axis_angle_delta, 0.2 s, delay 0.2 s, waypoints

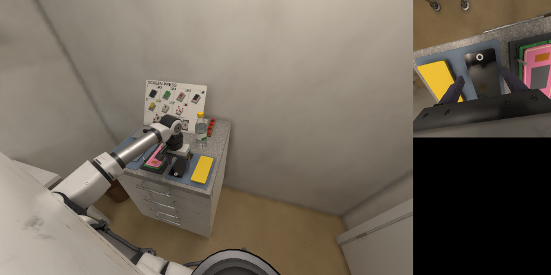R 554 348 44, 0 0 -100, -20 98 0, 84. Base. Camera 246 39 554, 68 36 -64, 46 -89 0

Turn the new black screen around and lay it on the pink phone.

position: 0.4 0.3 -2.2; rotation: -0.05 0.20 0.98 0.3
base: -0.1 0.0 0.0
